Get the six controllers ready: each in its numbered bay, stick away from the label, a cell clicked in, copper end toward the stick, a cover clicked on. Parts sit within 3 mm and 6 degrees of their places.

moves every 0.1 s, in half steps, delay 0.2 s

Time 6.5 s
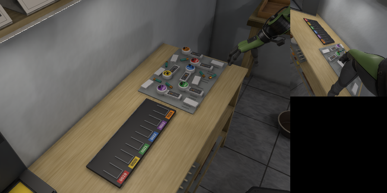C544 R604678485500600500401500516096t515488623i521606624m504606625r487607622e673572479

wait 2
Ri501500500r500489501
Ri502500500m501500500r500458494
Ri502500500m502500500r502437467
Rm502500500r503450448
Rr502478458
Rr501496479
Rr500499493
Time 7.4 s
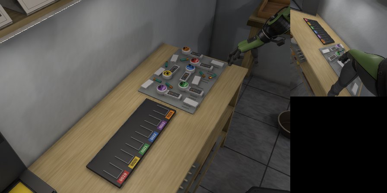C544 R604678485500600500401500516096t515488623i523605624m506606625r489543590e673572479

Rr500500495
B500500505
Rr500501498 B500500518
B500500536
R497498499 B500500552
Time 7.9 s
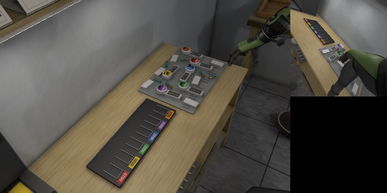C544 R603678485500600500401500515096t515488623i523606624m506606625r490540567e673572479

R495498498 B500500562
B500500566
B500500564
B500500557
B500500546
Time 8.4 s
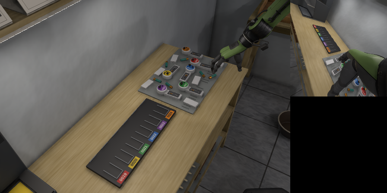C544 R579677472500600500400500496096t515488623i523606624m506606625r490540566e649572480

B500500530
B500500513
R503502501
hold
hold
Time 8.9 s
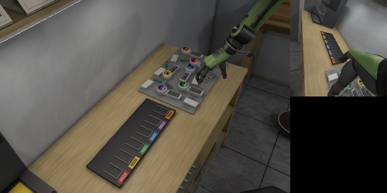C544 R563677460500600500402500482096t515488623i523606624m506606625r490540566e631572478

hold
hold
R488500515503508503500t500504501i500493501m500496500
R476498534506518504500t500512501i500485501m500488500
R458494560510532509500i501486501m500488500
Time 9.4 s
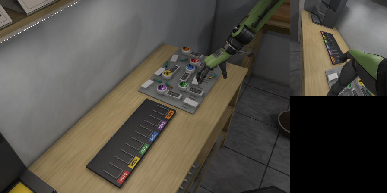C544 R564678460500600500402500482096t515488623i523606624m506606625r490540566e631572478

R445490582514544514500t500513500i501489500m500488500
R443488593514554516500t500512500i500489500m500488500
R448486596512558517500t500513500i500489500m500488500
R457486592510560516500t500511500i500496500m500488500
R466486587508562516500t500504500i500495500m500495500
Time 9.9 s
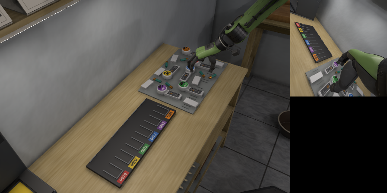C544 R552676478492599510401491514068t515505624i524586626m506589625r490540566e632578476

R474488580505562515500t500503500m500496500
R480492573505562513500t500502500i500497500
R485494565503562514500t501514498i499493499m500492498r500500498
R492496554500562513500t500503500i500498500m500498500r500500499
R499498543498562511500t500498500i500501500m500501500r500500501
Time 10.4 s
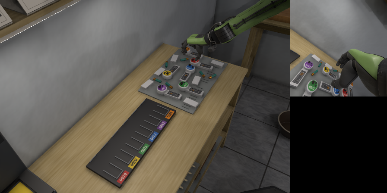C544 R545672499488597521423477560049t515514624i524578626m506579625r490540566e630591471

R504500535496562512500r500500501
R508504521495560510500
R509508507492560507500i500501500
R509512490491562505500
R508514476489562504500
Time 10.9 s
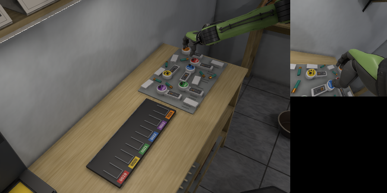C544 R544674511491597525476474594046t515516624i524577625m506577625r490540566e621603462

R505514460488560502500
R502514448487558498500
R500510441486550497500
R496504442488540496500
R497500456492528496500
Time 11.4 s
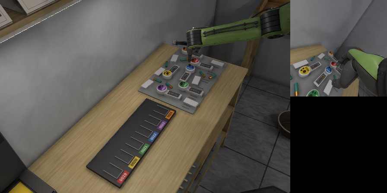C544 R546678503500599516532485593046t515516624i524577625m506577625r490540566e606611451

R496498472495518498500
R499500485
R501500496497502499500
hold
R498500501500500500500
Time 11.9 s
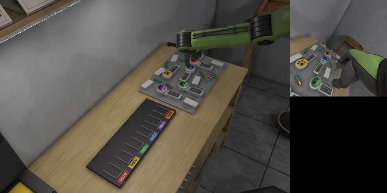C544 R545678493506599508553490584046t515516624i524577625m506577625r490540566e597612445

hold
R500508500e500508500
R502522499e500524500
R500538500e500536500
R498548501e499544498
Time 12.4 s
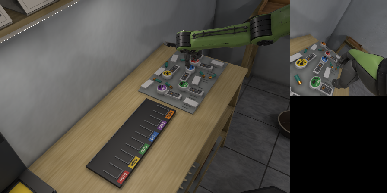C544 R545679493506600508553490584046t515516624i524577625m506577625r490540566e597612445

R498554501e497546497
R499552498e499546498
R499546498e500544500
R500544500e500544500
R500544500e500544500
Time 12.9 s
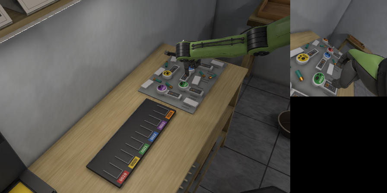C544 R545691493506600507553491584046t515516624i524577625m506577625r490540566e596624444

R500540500e501544502
R498528501e501538504
hold
R499500498
hold
